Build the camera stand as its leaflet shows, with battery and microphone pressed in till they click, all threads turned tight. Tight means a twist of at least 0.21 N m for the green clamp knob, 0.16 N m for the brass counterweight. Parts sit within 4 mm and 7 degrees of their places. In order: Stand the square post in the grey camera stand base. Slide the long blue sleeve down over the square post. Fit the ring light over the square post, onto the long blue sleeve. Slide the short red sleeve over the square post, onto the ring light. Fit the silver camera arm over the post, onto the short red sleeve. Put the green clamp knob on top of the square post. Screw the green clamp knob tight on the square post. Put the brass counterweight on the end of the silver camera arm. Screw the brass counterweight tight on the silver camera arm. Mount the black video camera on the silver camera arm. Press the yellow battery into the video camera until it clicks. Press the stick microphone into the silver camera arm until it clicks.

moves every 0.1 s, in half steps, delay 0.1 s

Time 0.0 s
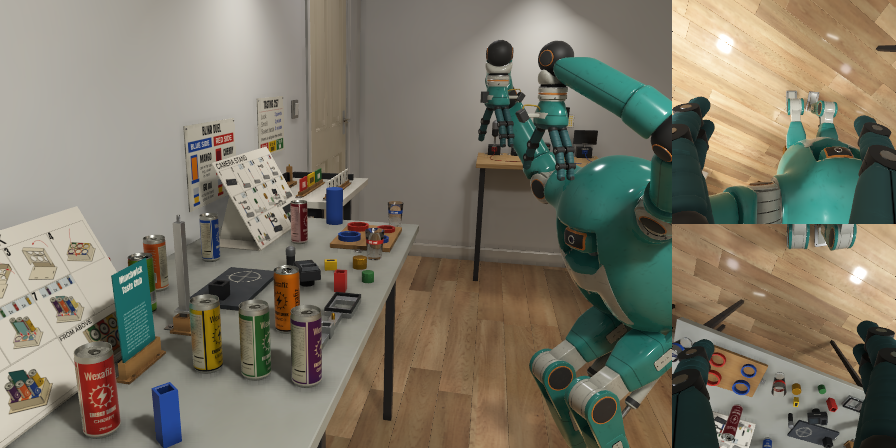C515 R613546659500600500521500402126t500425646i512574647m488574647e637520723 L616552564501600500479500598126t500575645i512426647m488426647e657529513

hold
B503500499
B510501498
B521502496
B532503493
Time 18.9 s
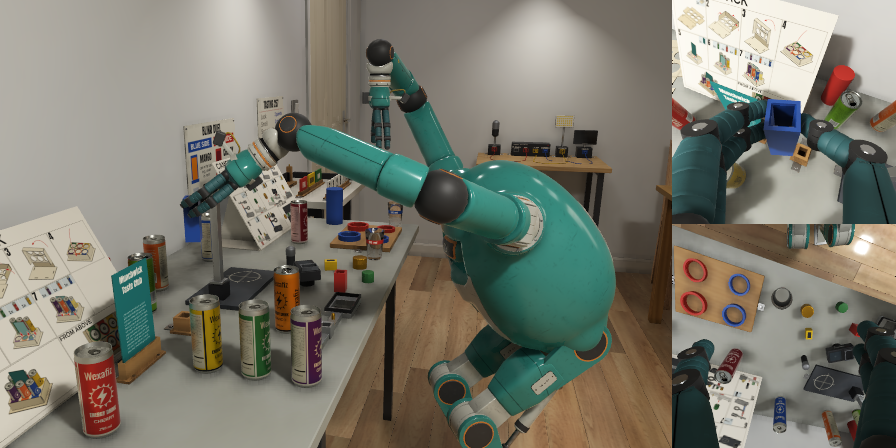C515 R530546648500600500508500400126t500425646i512574647m488574647e561520709 L431560519418557494493500600021t500519644i512480646m488480646e543552492

L492458612500522500500e466474547
L492456612500524500500
L492456612501524502500
L492458612501524502500
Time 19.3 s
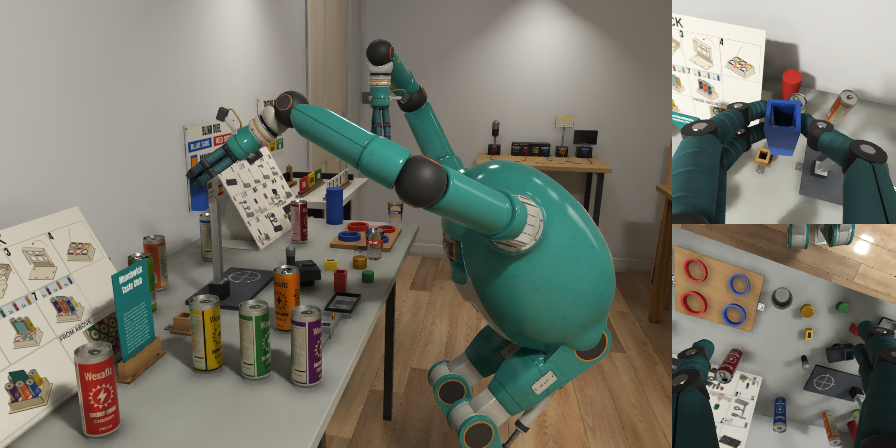C515 R530546648500600500508500400126t500425646i512574647m488574647e561520709 L429551544418557508510500600021t500519644i512480646m488480646e536548502

L492462602500520500500
L494466587500518500500
L496474565500514500500
L497484543501510502500
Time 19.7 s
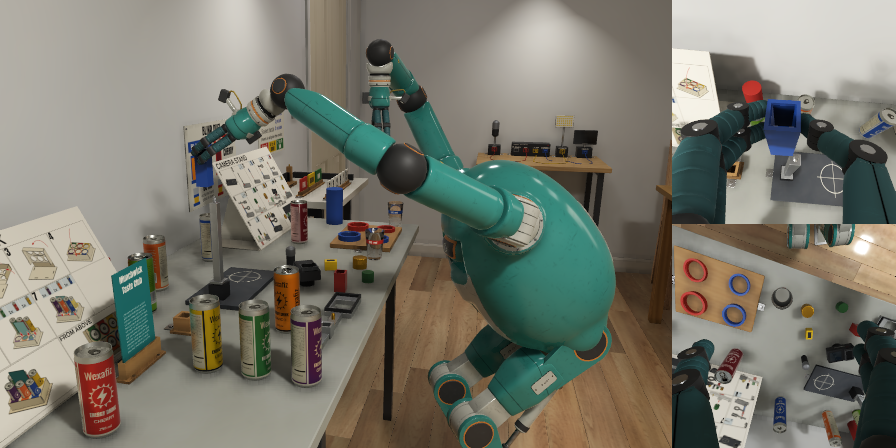C515 R530547649500600500508500400126t500425646i512574647m488574647e561520709 L427544565421557520524500597021t500519644i512480646m488480646e529544514

L499490522
hold
hold
Lt500464479
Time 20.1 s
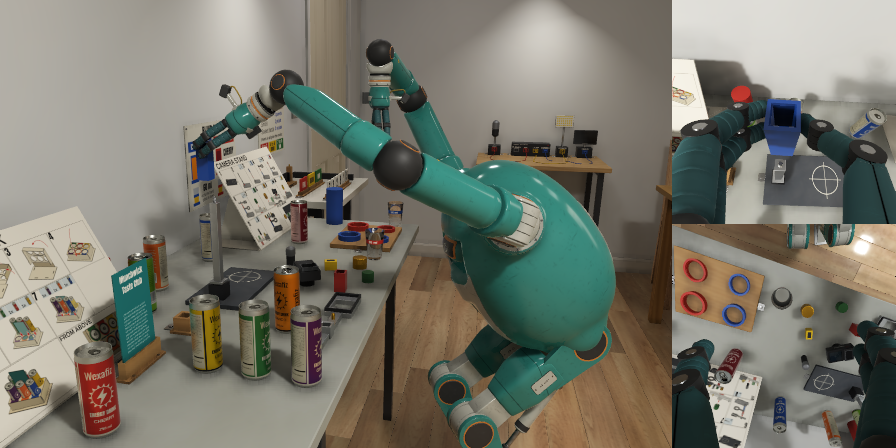C515 R530546648500600500508500400126t500425646i512574647m488574647e561520709 L427542570421557523527500596021t500519644i512480646m488480646e528543518

hold
hold
L514518496497498499500
L524538494496494500500
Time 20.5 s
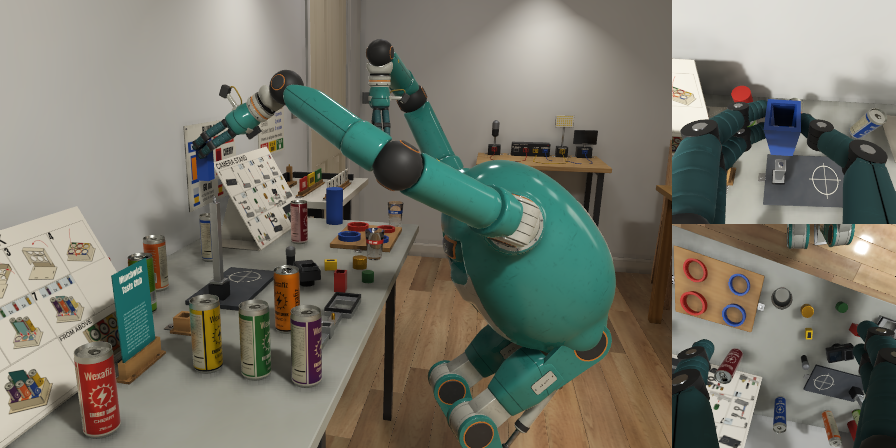C515 R530546649500600500508500400126t500425646i512574647m488574647e561520709 L427542570421557522527500596021t500519644i512480646m488481646e528543518

L522546495
L514544498497498499500
L507538497
L502530499e504504489
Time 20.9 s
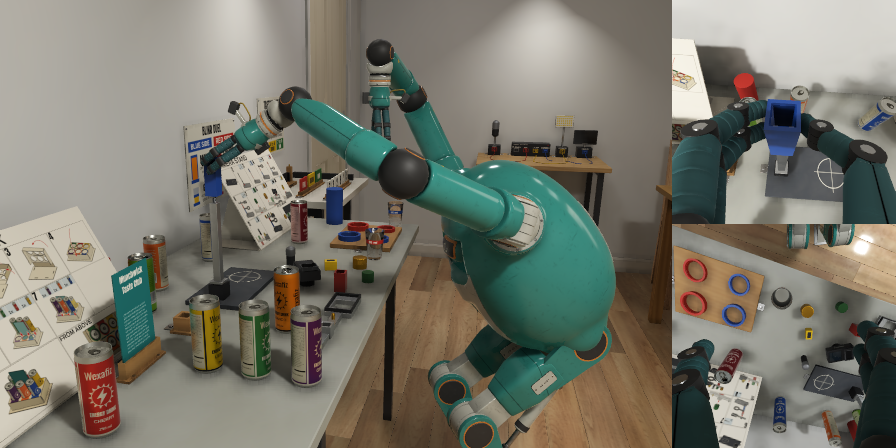C515 R530546648500600500508500400126t500425646i512574647m488574647e561520709 L431552569420557519524502597021t500519644i512480646m488481646e530546512

L500522500
L501516502
hold
hold
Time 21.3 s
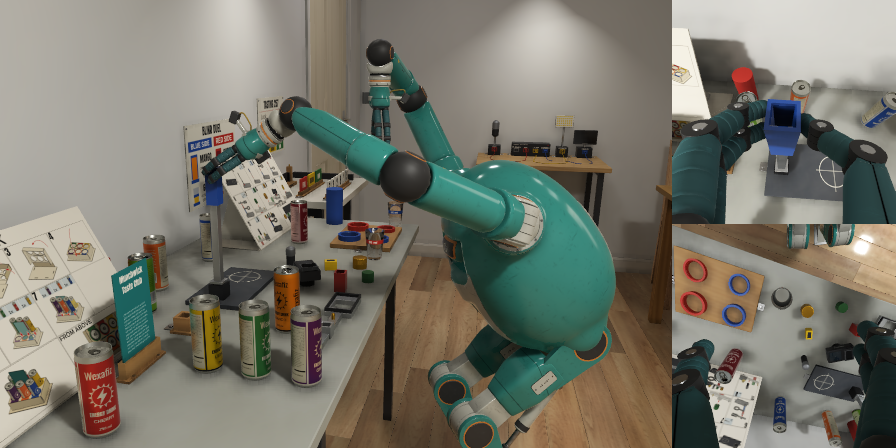C515 R530546649500600500508500400126t500425646i512574647m488574647e561520709 L432556569420558519524502597021t500519644i512480646m488481646e530547510

hold
hold
hold
L500522500
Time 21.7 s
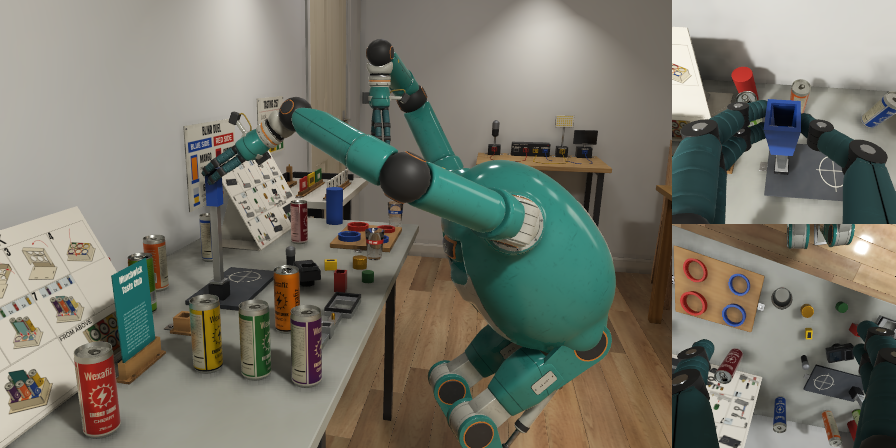C515 R530546649500600500508500400126t500425646i512574647m488574647e561520709 L432556569420558519524502597021t500519644i512480646m488481646e530547510

L500548500
L499570498
L501576497
L502580499
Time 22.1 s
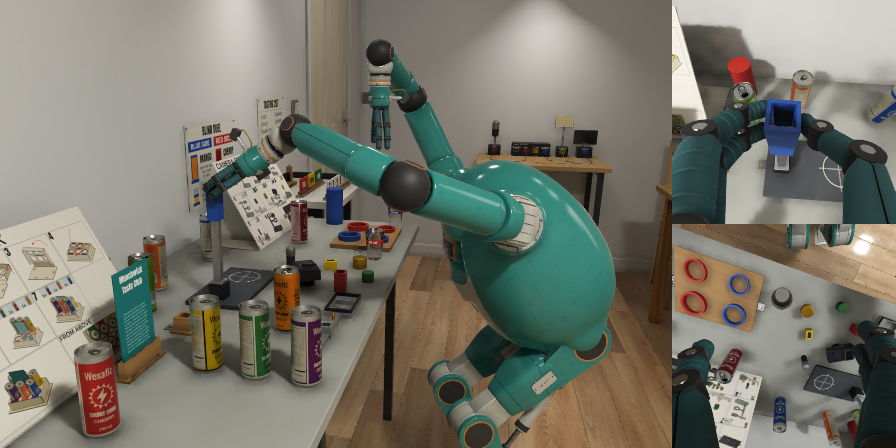C515 R530547648500600500508500400126t500425646i512574647m488574647e561520709 L432567568420558519524502597021t500519644i512480646m488481646e530551508

L500582500
L500582500
L500580500e498528490
L500576500e497528493
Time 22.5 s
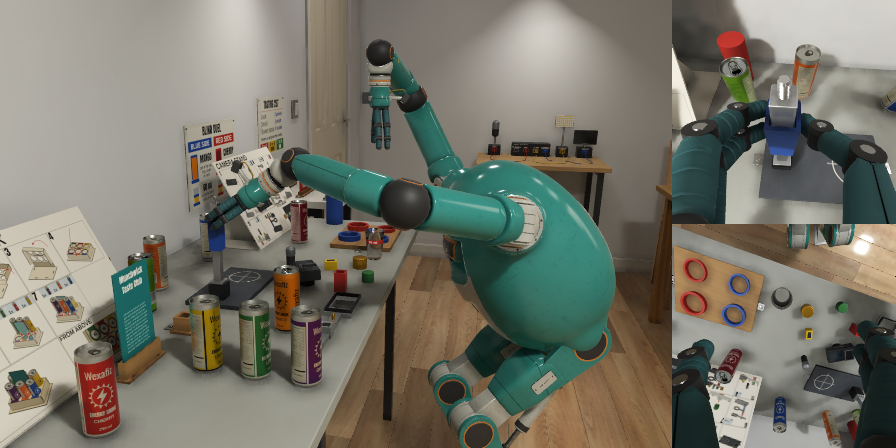C515 R530546649500600500508500400126t500425646i512574647m488574647e561520709 L432585568420558519524502597021t500519644i512480646m488481646e530558504

L500572500e499528492
L500558500
L500540500
L500524500
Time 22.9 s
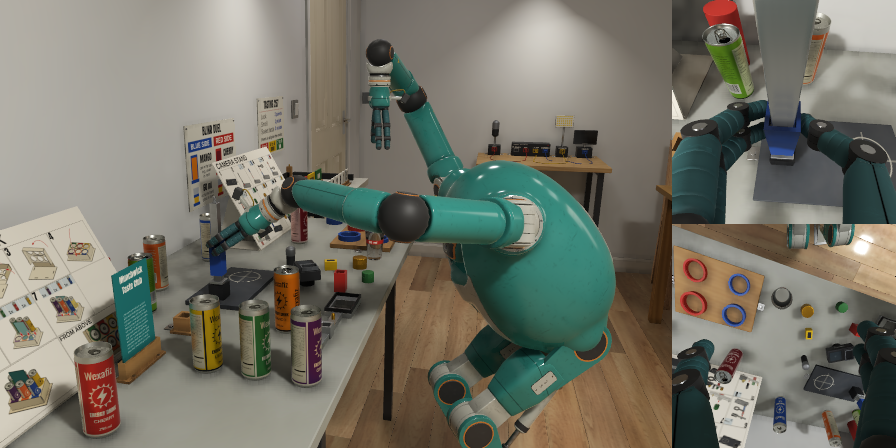C515 R530547649500600500508500400126t500425646i512574647m488574647e561520709 L432598568420557519524502597021t500519644i512480646m488481646e529564503

L502518499
hold
hold
hold
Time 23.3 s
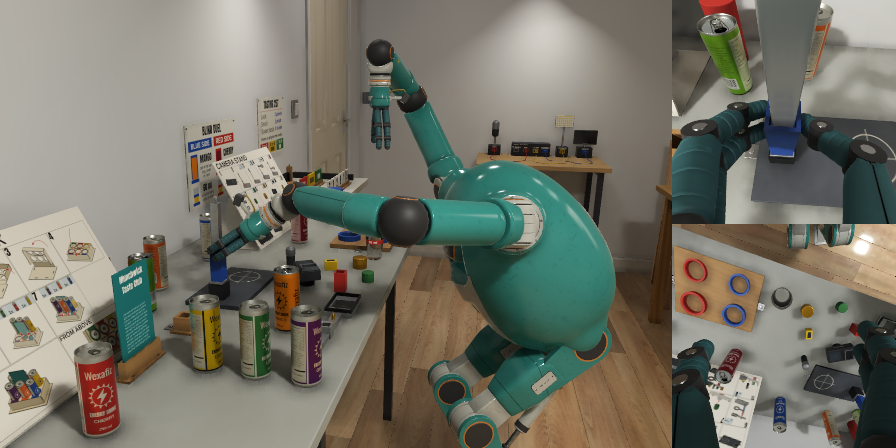C515 R530546649500600500508500400126t500425646i512574647m488574647e561520709 L432601569420557519524502597021t500519644i512480646m488481646e529566502

Lt500472486i500525489m500525489
Lt500490496i500509497m500509497
Lt500501500i500499500m500499500
Lt500502500i500498500m500498500
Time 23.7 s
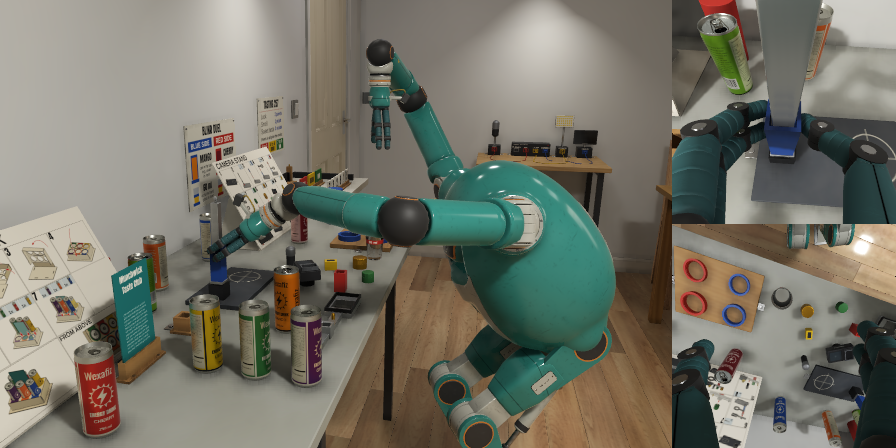C515 R530546649500600500508500400126t500425646i512574647m488574647e561520709 L432601568420557519524502597023t500520645i512480646m488480646e529566502

L500500500t500502500i500497500m500497500
L500500500500498500500t500503500i500496500m500496500
Lt500509500i500492500m500492500
hold
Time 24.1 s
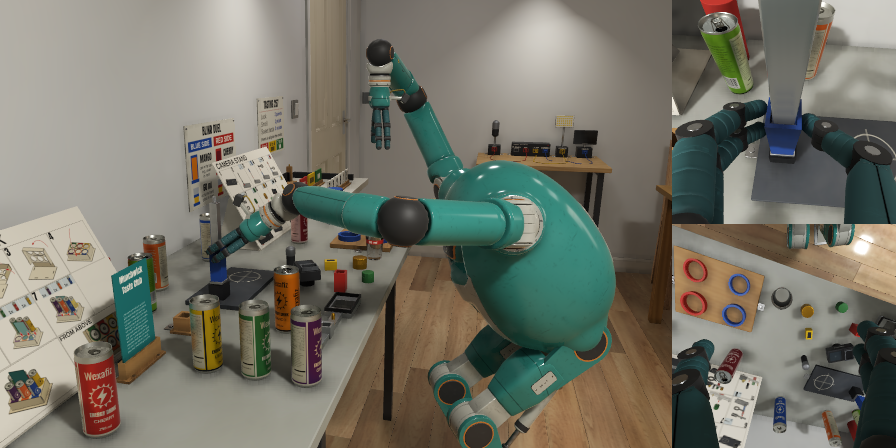C515 R530547649500600500508500400126t500425646i512574647m488574647e561520709 L432601568420557518524502597030t500523645i512476646m488476647e529566502

hold
L517486495
L537472490t500501501
L552462488
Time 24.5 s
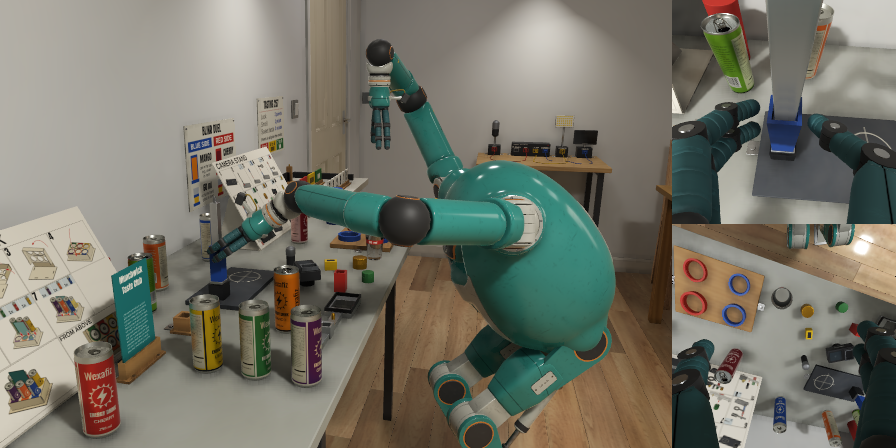C515 R530547649500600500508500400126t500425646i512574647m488574647e561520709 L434599568420557518523502597043t500531645i512470647m488470647e530566502

L559460490t500505500i500495500m500495500
L570458496t500505500
L579456501e536468473
L580460504e537466475
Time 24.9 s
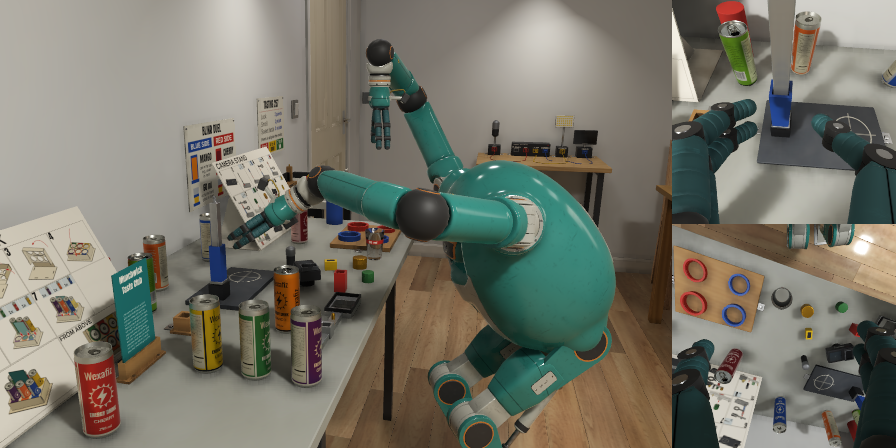C515 R530546648500600500508500400126t500425646i512574647m488574647e561520709 L448591566420557518524502597051t500535645i512467647m488467647e536561495

L574462505
L556472504
L537482504
L519492503
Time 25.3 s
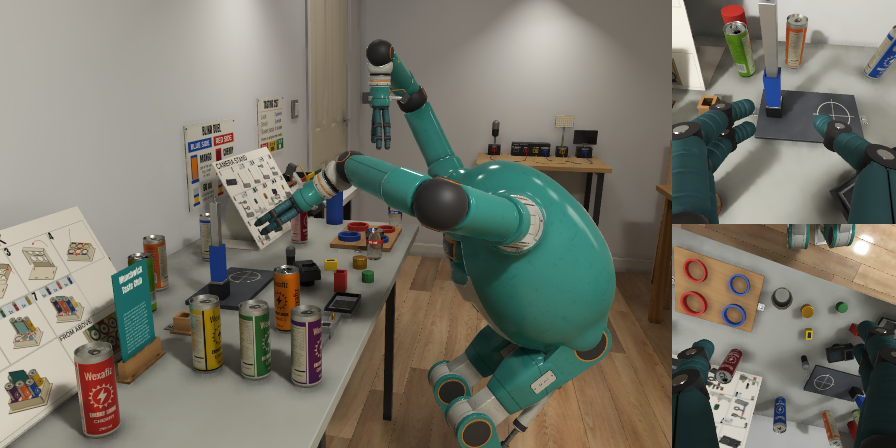C515 R530547649500600500508500400126t500425646i512574647m488574647e561520709 L462583567420557518523502597053t500536646i512466646m488466647e543555491

hold
hold
hold
B500501500
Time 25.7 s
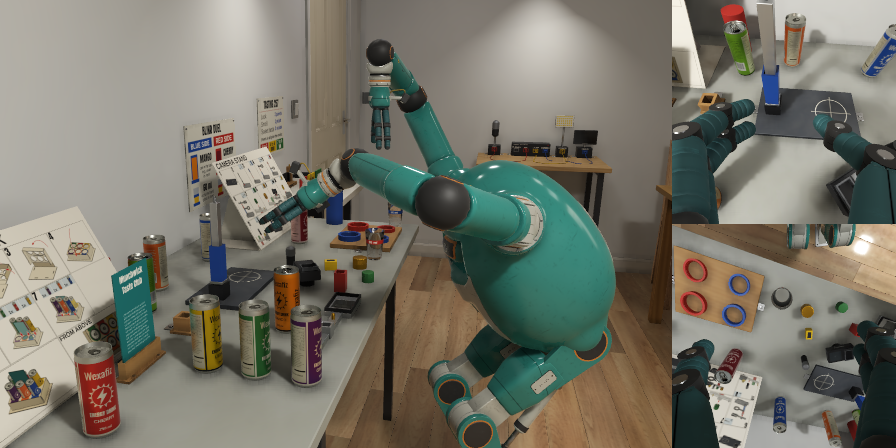C515 R530546649500600500508500400126t500425646i512574647m488574647e561520709 L464583567420557518523502597053t500536646i512466646m488466647e544555490

B501505500
B504510500
B506515500
B508520499
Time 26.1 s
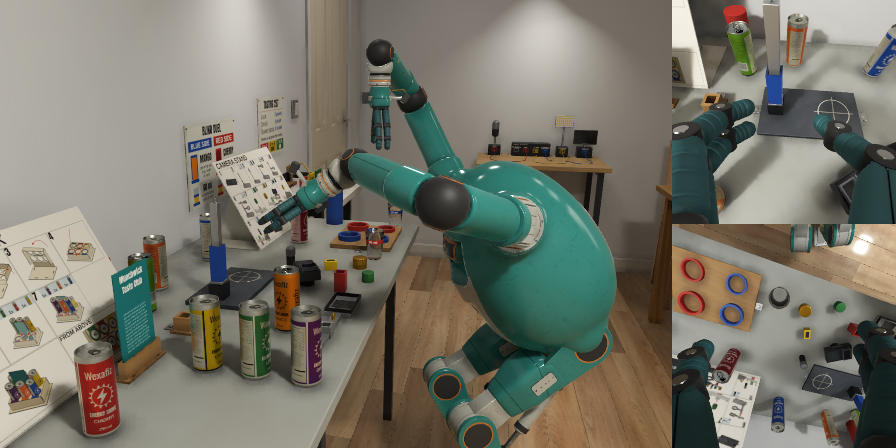C515 R529546646500600500508500400126t500425646i512574647m488574647e561520707 L463582565420557518524502597053t500536646i512466646m488466647e543555488

B509524499
B511528499
B512531499
B513533499
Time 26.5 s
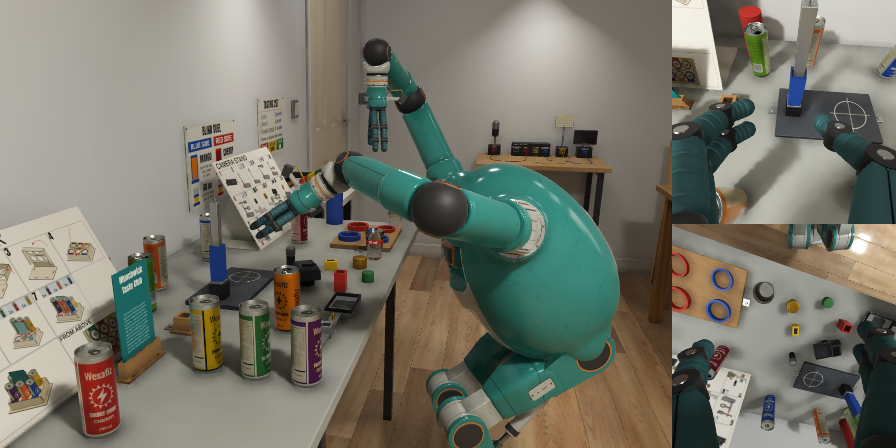C515 R526546635500600500508500400126t500425646i512574647m488574647e558520697 L460583554420557518524502597053t500536646i512466646m488466647e540555478

B514535499
B514537499
B514538499
B514537499
